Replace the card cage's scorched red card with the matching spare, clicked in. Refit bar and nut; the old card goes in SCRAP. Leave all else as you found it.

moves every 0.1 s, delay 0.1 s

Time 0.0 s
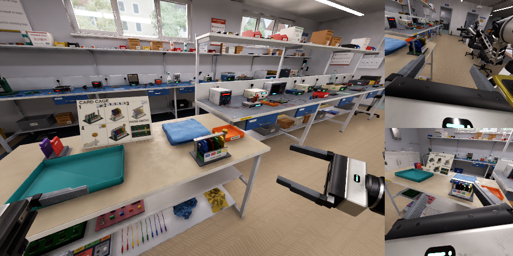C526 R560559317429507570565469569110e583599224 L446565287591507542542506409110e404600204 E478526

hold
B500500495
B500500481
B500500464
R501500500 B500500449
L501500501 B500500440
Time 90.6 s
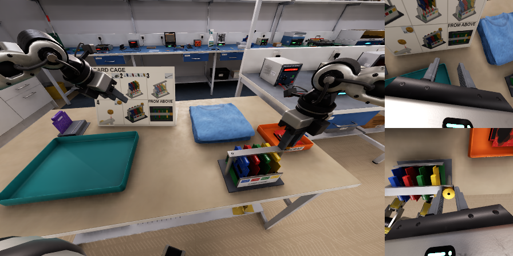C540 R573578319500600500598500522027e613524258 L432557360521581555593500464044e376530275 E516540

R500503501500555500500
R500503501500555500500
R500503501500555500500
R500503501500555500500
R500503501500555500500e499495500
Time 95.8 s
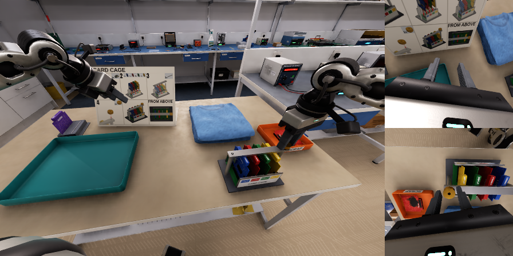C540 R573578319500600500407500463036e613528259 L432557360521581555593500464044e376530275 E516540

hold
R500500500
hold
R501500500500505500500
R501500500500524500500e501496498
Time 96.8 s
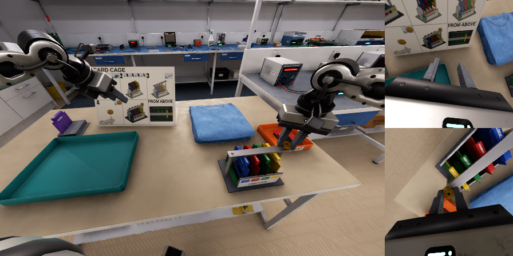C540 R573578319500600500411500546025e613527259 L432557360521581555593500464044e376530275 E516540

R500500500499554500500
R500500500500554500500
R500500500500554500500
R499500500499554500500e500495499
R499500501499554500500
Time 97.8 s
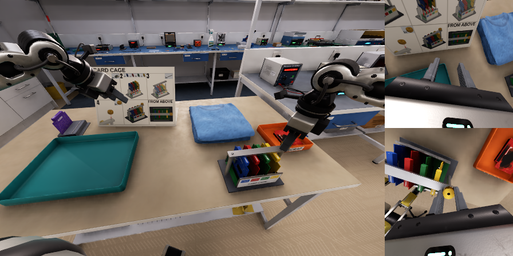C540 R573579319500600500587501549025e613524259 L432557360521581555593500464044e376530275 E516540

R500500502500555500500
R500500502500555500500
R500500502500554500500
R501500502500554500500
R501500502500554500500e499494500
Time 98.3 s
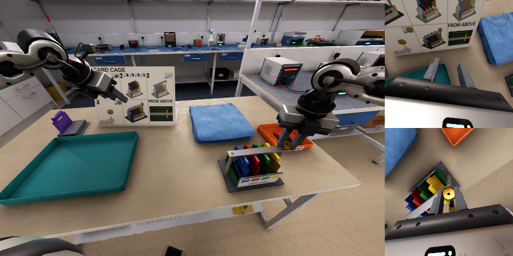C540 R573578319499600500591501460025e613523258 L432557360521581555593500464044e376530275 E516540

R501500502500554500500
R501500502500554500500
R501500502499555500500
R502500502499555500500
R502500501500554500500
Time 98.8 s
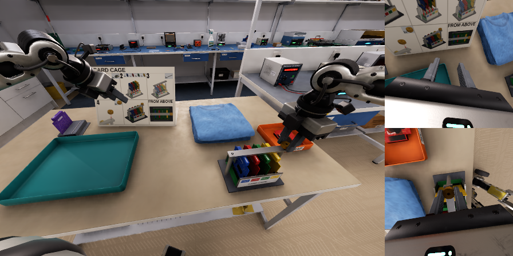C540 R572578319499600500512500401025e612521258 L432557360521581555593500464044e376530275 E516540

R502500501500554500500e499495500
R502500501499551500500
R502500501499532500500
R502500501499511500511
hold
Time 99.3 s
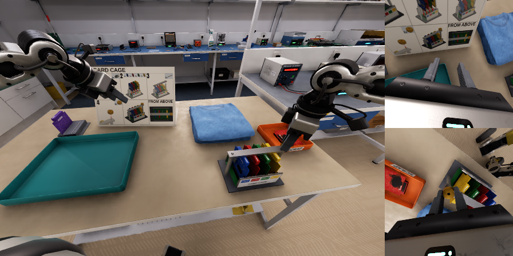C540 R573578319500600500438500422036e612519258 L432557360521581555593500464044e376530275 E516540

hold
R499501499
R499501499500496500500
R500500500500477500500
R500500500500457500500
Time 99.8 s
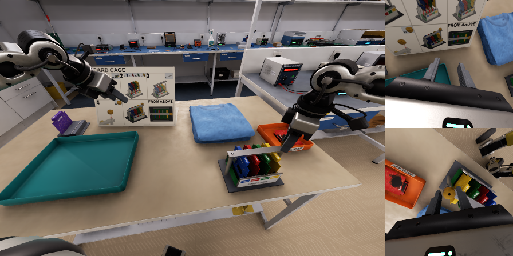C540 R573579319499600500443500418036e612519258 L432557360521581555593500464044e376530275 E516540

R500500500501448500500
R500500500501446500500e501501499
R500500500500446500500
R499500500500446500500
R500500500500446500500
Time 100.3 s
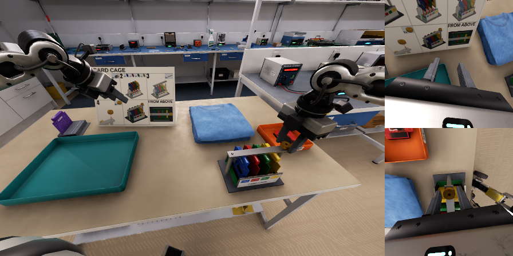C540 R573579319500600500538500407036e612521259 L432557360521581555593500464044e376530275 E516540

R500500499500446500500
R500500500500446500500
R500500500501446501500e500500500
R500500500501446501500
R500500500500446500500
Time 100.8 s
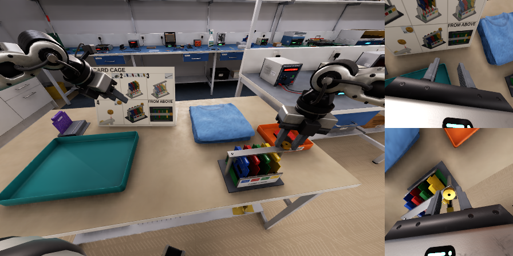C540 R573579319499600500600501495036e613523258 L432557360521581555593500464044e376530275 E516540

R500500500500446500500
R500500500501446500500
R500500499501446500500
R500500499500446500500
R500500500500446500500e499499501
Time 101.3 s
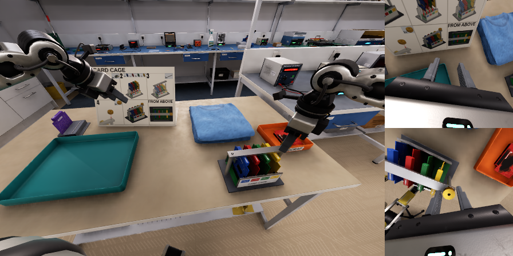C540 R573579319499600500556500583036e613525259 L432557360521581555593500464044e376530275 E516540

R500500501500446500500
R500499500500446500500
R500500500500446500500
R500500500500446500500
R500500500500446500500
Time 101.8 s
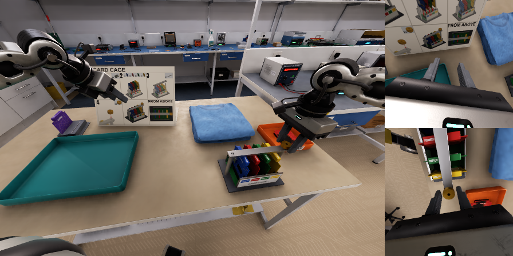C540 R573578319500600500467500595036e613525259 L432557360521581555593500464044e376530275 E516540

R500500500500446500500e500500500
R500501499500446500500
R500500500500446501500
R500500500500446501500
R500500500500446500500
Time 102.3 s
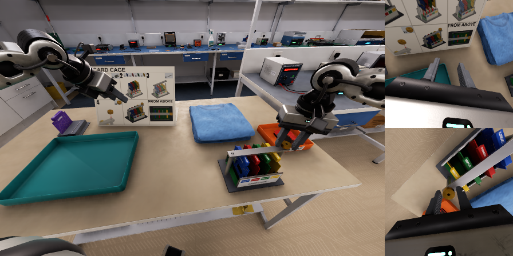C540 R573578319499600500402499521036e613527259 L432557360521581555593500464044e376530275 E516540

R499500500500450500500e500499500
R499500500500469500500
R500500500
R500500500500498500500
hold
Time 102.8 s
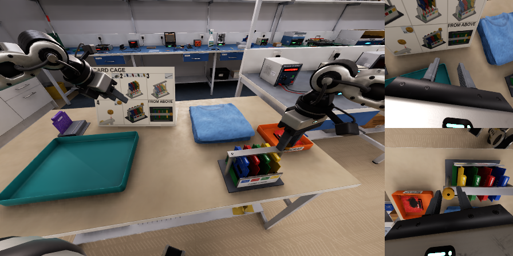C540 R572579319500600500407499463036e613527259 L432558360521581555593500464044e376530275 E516540

hold
R500500500500501500464
hold
hold
hold
R499500500500504500500
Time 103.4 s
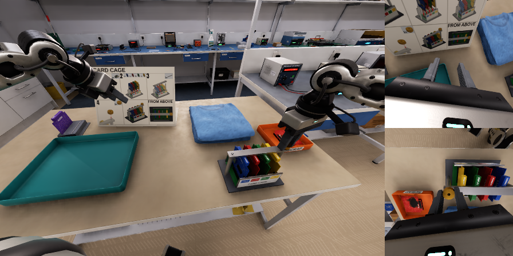C540 R573579319500600500407500463026e613527259 L432558360521581555593500464044e376530275 E516540

R499500500500523500500
R499500500500543500500
R499500500500552500500
R499500500500554499500
R499500499500555499500e499497501
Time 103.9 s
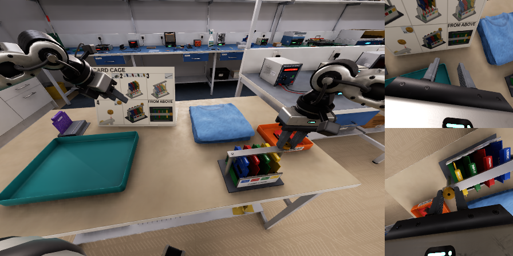C540 R573579319500600500401500516026e613527259 L432557360521581555593500464044e376530275 E516540

R499500499500555500500
R499500499500554500500
R499500499499554500500e500496499
R499500500499555500500
R499500500499555500500
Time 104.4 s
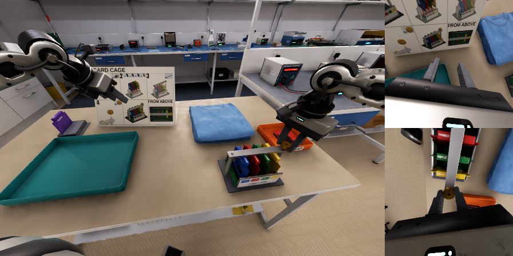C540 R573578319500600500472500596026e613525259 L432557360521581555593500464044e376530275 E516540

R499500499499555499500
R499500499499555499500
R499500499499554500500e500495499
R499500500500554500500
R499500500500555500500
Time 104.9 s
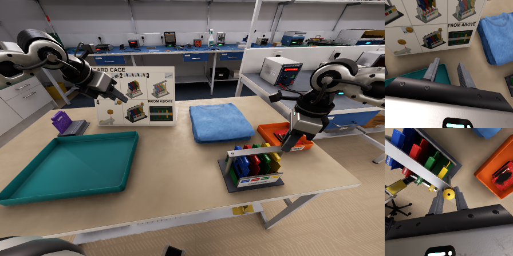C540 R573578319500600499560500580026e612524259 L432557360521581555593500464044e376530275 E516540

R499500500500555500500
R499500499500554500500
R499500499499554500500
R499500500499554500500e499494500
R499500500500554500500
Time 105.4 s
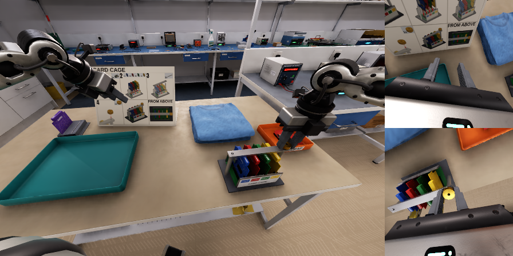C540 R573579319499600499599500489026e612523259 L432557360521581555593500464044e376530275 E516540

R499501500500555500500
R499501500499554500500
R499501500499554500500
R499501500499554499500
R499501500499554499500
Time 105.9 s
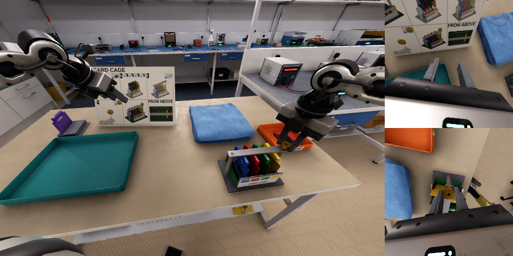C540 R573579319499600500532500405026e612521259 L432557360521581555593500464044e376530275 E516540

R499501500500554500500e499494500
R499501500500554500500
R499501500499550500500
R499501500499531500500
R499501500500511500510
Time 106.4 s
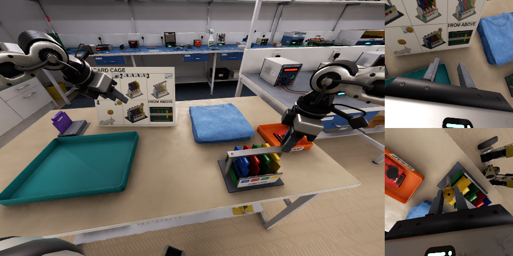C540 R573579319500600500446500416026e612520258 L432558360521581555593500464044e376530275 E516540

hold
hold
R501500500
R501500500500496500500
R500500500500477500500
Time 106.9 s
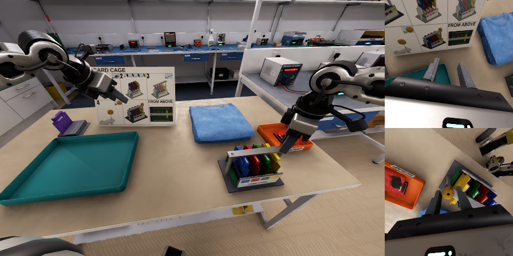C540 R572579319500600500439500421036e612520258 L432558360521581555593500464044e376530275 E516540

R500500500500457500500
R501500500500448500500
R501499500500446500500
R500500500500446501500e500501500
R500500500500446501500
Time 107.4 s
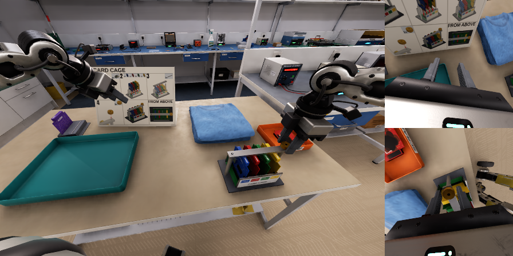C540 R573579319500600500508500400036e612522259 L432558360521581555593500464044e376530275 E516540

R500500500500446500500
R500500500500446500500
R500500500500446500500
R500500500501446501500
R500500499501446501500e501501499
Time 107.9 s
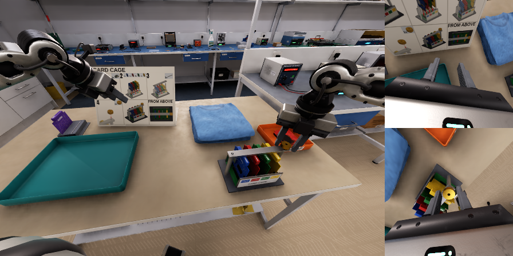C540 R573579319500600499594500465036e612523259 L432557360521581555593500464044e376530275 E516540

R500500500500446500500
R500500500500446500500
R500500500500446500500
R501500500500446501500
R500500500500446501500e500500500
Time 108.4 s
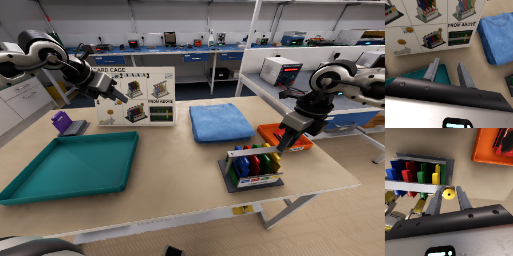C540 R573579319500600499584501554036e612524259 L432557360521581555593500464044e376530275 E516540

R500500500501446500500
R500500500501446500500
R500501500500446500500
R500500501500446500500
R500500500500446500500
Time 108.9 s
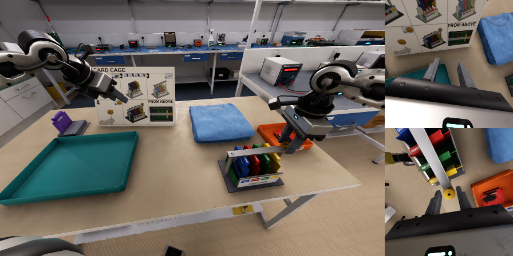C540 R573579319500600500487500599036e613526259 L432557360521581555593500464044e376530275 E516540

R501500500500446501500e500499500
R501500500500446501500
R500500500500447500500
R499500499500446500500
R500500500500446500500
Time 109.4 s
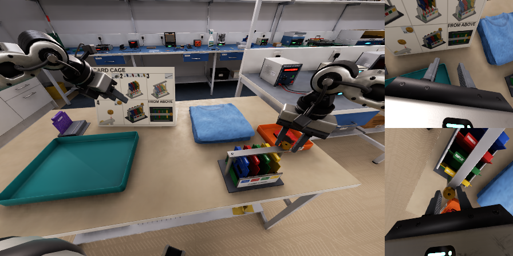C540 R573579319500600500409500541036e613527259 L432558360521581555593500464044e376530275 E516540

R501500500500446500500
R500500500500450500500
R500500500500469500500
R500500500500489500500
hold
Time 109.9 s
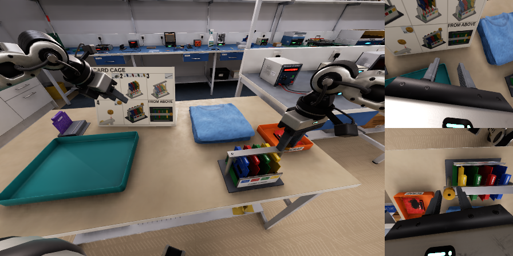C540 R573579319500600500407500464036e613528259 L432558360521581555593500464044e376530275 E516540

hold
R500500500500500500464
hold
hold
hold
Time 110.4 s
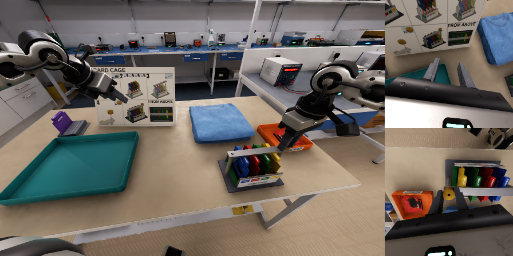C540 R573579319499600500407499463027e613528259 L432558360521581555593500464044e376530275 E516540

R500500501500504500500
R500500501500523500500e500494499
R500500501500544499500
R501500501500553499500
R501500500500554499500
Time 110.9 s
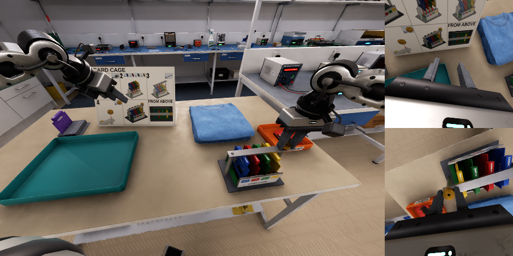C540 R573579319499600500401500516027e613526259 L432557360521581555593500464044e376530275 E516540

R501500501500555499500
R501500501500555499500
R501500500500555499500
R501500500499555499500e499497501
R501500500499555499500
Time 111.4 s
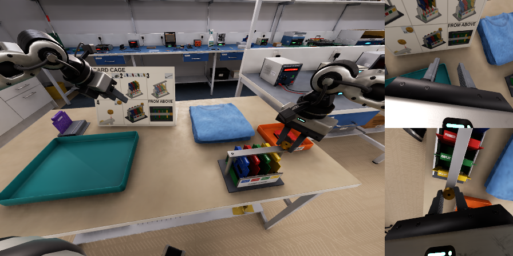C540 R573579319499600500453500588027e613526259 L432557360521581555593500464044e376530275 E516540

R501500500499555499500
R501500500499554499500e500496499
R501500500499554500500
R501500499499555500500
R501500499499555500500
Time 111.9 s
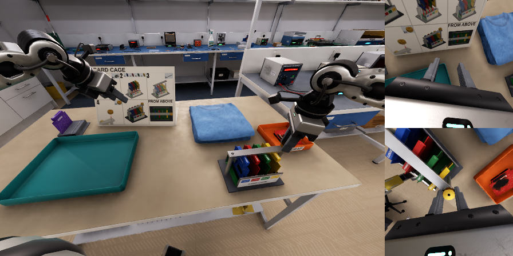C540 R573579319499600500561500580027e613525259 L432557360521581555593500464044e376530275 E516540

R501500499499554500500
R501500499499554500500e500495499
R501500499499554500500
R501500499499554500500
R501500499499554500500
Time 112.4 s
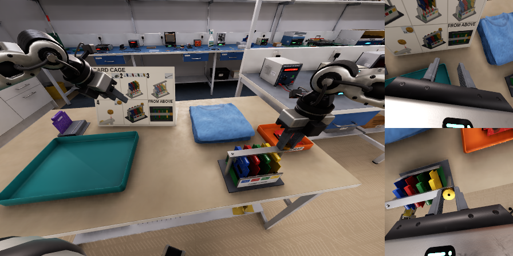C540 R573579319500600500599500490027e613523258 L432557360521581555593500464044e376530275 E516540

R500500499499555500500
R500501499499555500500e499495500
R500501499499554500500
R500501499499554500500
R500501499499554500500
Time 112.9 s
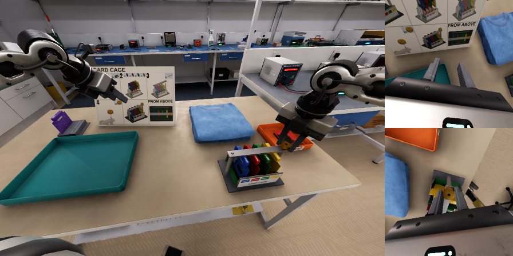C540 R573579319500600500542500409027e612522258 L432557360521581555593500464044e376530275 E516540

R500501499499554500500
R500501499499554500500
R500501500499554500500e499494500
R500501500499550500500
R500501500500531500500
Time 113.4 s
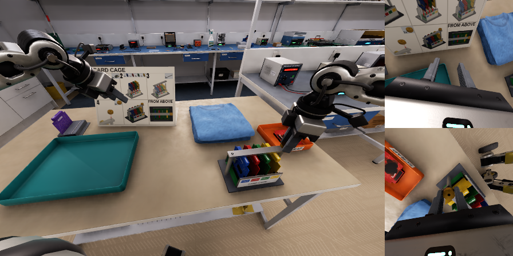C540 R573579319500600500453500412027e612520258 L432557360521581555593500464044e376530275 E516540

R500501500500511500510
R500501500500502501509
hold
hold
R500499500500496500500
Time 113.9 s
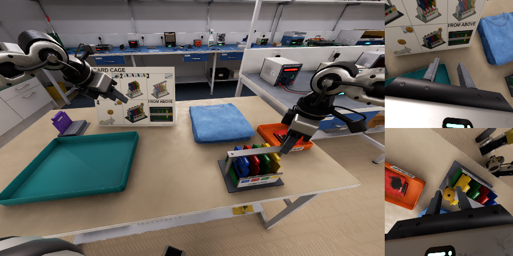C540 R573580319499600500438500422036e612520258 L432558360521581555593500464044e376530275 E516540

R500499500500479500500
R500500500500460500500
R500500501500451500500
R500500501500450500500
R500500500500450500500
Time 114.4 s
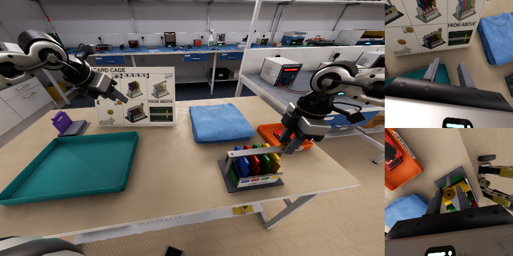C540 R573579319499600500493499400036e612521258 L432558360521581555593500464044e376530275 E516540

R500500500501450500500e500501500
R500500499501450500500
R499499499500450500500
R500499500500450500500
R500500501500450500500
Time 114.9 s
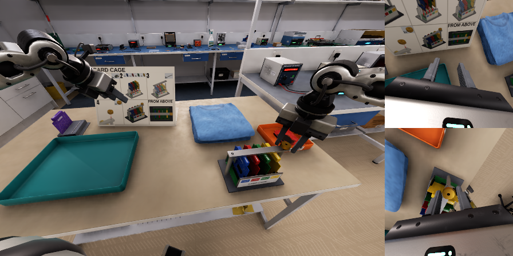C540 R573579319500600500577500437036e612522258 L432557360521581555593500464044e376530275 E516540

R500501500500450500500e500500500
R500500500500450501500
R500499500500450501500
R500500500500451500500
R500500500501450500500
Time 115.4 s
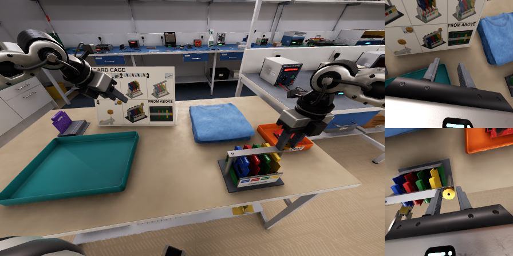C540 R573579319500600499594501535036e612524259 L432557360521581555593500464044e376530275 E516540

R499500500501450500500
R500500500500450500500e500500500
R500500500500450500500
R500500500500450501500
R500500500500450501500
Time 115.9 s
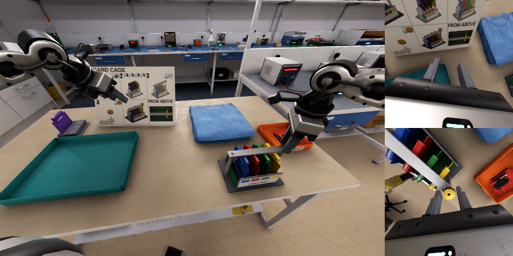C540 R573579319500600499525501597036e613525259 L432557360521581555593500464044e376530275 E516540

R500500500500450500500
R500500500500454500500
R500500500500471500500
hold
hold
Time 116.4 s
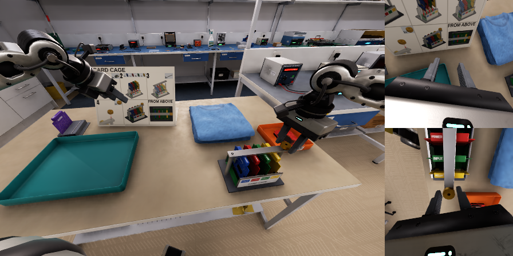C540 R573579319500600500463500593036e613526259 L432557360521581555593500464044e376530275 E516540

hold
R500500500500500500464
hold
hold
hold
R500500500500513500500e500495499
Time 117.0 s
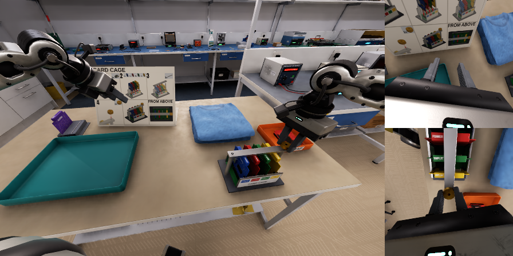C540 R573579319500600500463500593025e613527259 L432557360521581555593500464044e376530275 E516540

R500500500500535500500
R500500500500549500500
R500500500500554500500
R500500500500555500500
R500500500500554500500
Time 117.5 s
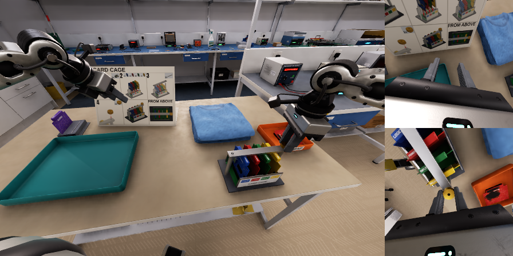C540 R573579319499600500537500593025e613525259 L432557360521581555593500464044e376530275 E516540

R500500500500554499500e500495499
R500500500499554499500
R500500499499555500500
R500500499500555500500
R500500499500554500500
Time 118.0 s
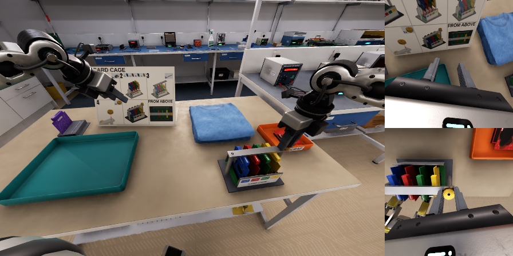C540 R573579319500600500597500526025e613524259 L432557360521581555593500464044e376530275 E516540

R500500500499554500500e499494500
R500500500499555500500
R500500499500555499500
R500500499499554499500
R499500499499554500500
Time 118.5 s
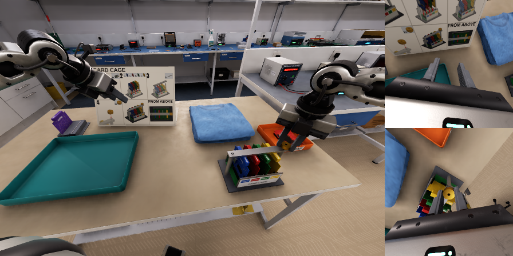C540 R573579319500600500571500430025e612522258 L432557360521581555593500464044e376530275 E516540

R499500500499543500500
R499500500499521500500
hold
hold
R500500500500502500525
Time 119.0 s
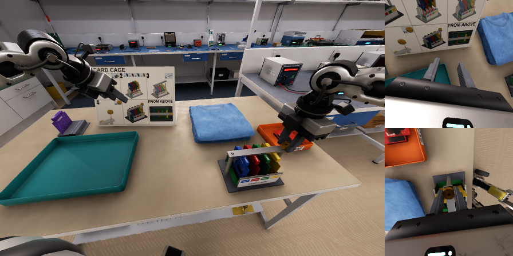C540 R573579319500600500522500402025e612522259 L432557360521581555593500464044e376530275 E516540

hold
R500500500
hold
R500498500
R500488500
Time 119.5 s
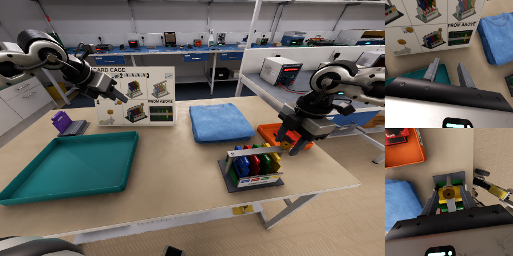C540 R573579319500600500520500402050e612522258 L432557360521581555593500464044e376530275 E516540

R501477499
R506471494503500499500
R514470488506500499500
R524477480511500498500
R532485473515500497500
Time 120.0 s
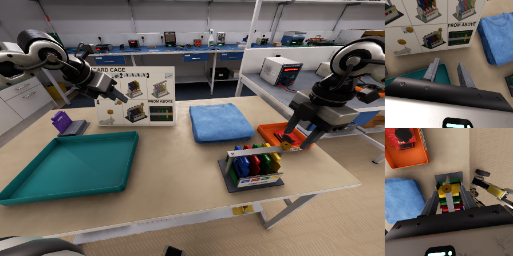C540 R576567316501600505520504402050e615517253 L432557360521581555593500464044e376530275 E516540

R536488470517500497500
R536489469517500497500
R535489470517500496500
R534489471516500496500
R528491476512500497500
